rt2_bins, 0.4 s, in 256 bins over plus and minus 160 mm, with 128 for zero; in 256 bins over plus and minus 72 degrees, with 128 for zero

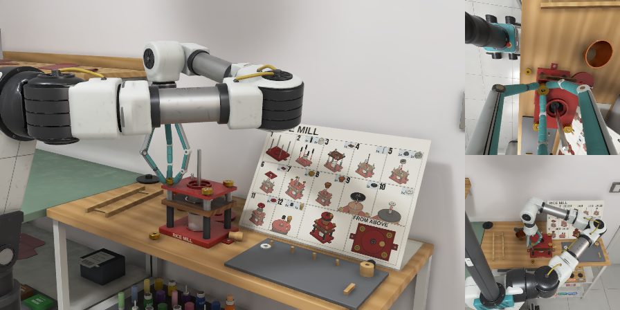R 385 -171 141, 2 -4 -100, 89 -46 4, 19, tips 0 -14 198, 14 7 198, -15 10 199. Base. Camera -531 -906 471, 83 50 -22, 52 -85 2

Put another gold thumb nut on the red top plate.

0 129 128 128 132 125 42 249 127 127 128 128 129 127 128 127 128 128 128 128
